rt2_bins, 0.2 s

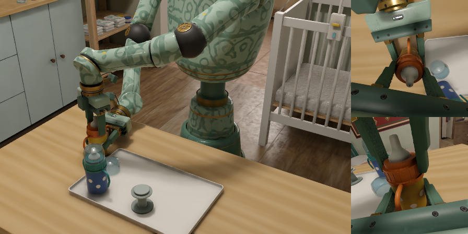R 538 76 44, 86 47 -20, 48 -88 0, 53. L 535 75 100, 0 0 -100, -7 100 0, 56. Base. Camera 979 1089 763, -51 -70 -50, -81 59 1

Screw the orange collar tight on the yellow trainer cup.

0 128 128 128 128 128 128 155 128 128 128 128 127 71 149 128 128 128
